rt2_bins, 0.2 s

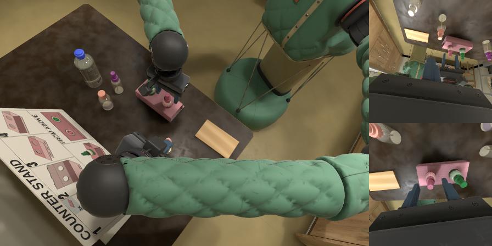R 764 108 113, 0 0 -100, 54 -84 0, 56. L 856 283 231, -59 -26 -77, 41 -91 0, 0. Camera 922 398 731, -24 -27 -93, -88 46 9

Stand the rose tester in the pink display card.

0 128 128 160 128 128 128 126 128 128 128 128 128 128 255
